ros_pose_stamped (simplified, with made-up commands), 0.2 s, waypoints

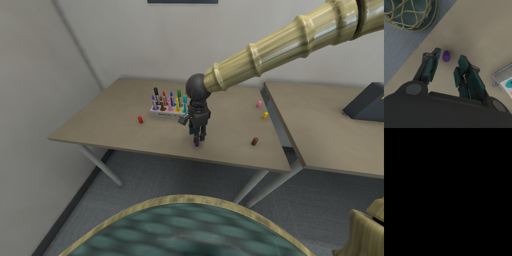R 510 44 78, 1 0 -100, 87 49 1, 41. Base. Camera 130 11 518, 68 10 -72, 14 -99 0
pose: {position: {x: 0.5095, y: 0.0445, z: 0.0781}, orientation: {x: 0.504, y: 0.864, z: 0.002, w: 0.002}}
gripper: {position: 0.0414}
base: {forward: 0.0000, left: 0.0000, turn_left: 0.000}

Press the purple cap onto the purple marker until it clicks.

pose: {position: {x: 0.5063, y: 0.0426, z: 0.0737}, orientation: {x: 0.505, y: 0.863, z: 0.001, w: 0.000}}
